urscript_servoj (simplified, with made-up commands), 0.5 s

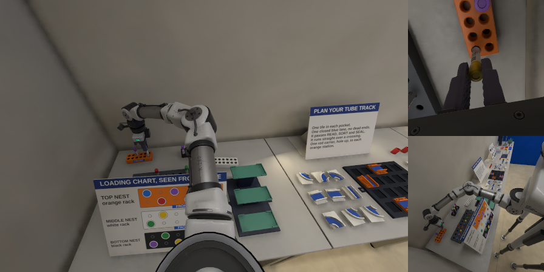R joints -3 101 -110 69 109 -75 143, 750 372 902, -2 2 -100, 96 27 -1, 15. Torso joints 667. Base. Camera 253 8 1465, 74 7 -67, 9 -100 0
servoj([-0.0581, 1.7570, -1.9132, 1.2084, 1.8968, -1.3173, 2.4922])
rq_move(221)
set_torso([0.667])
set_base([0.000, 0.000, 0.0000])

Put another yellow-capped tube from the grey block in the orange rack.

servoj([-0.0695, 1.7319, -1.9493, 1.1999, 1.8916, -1.2769, 2.4902])
rq_move(191)
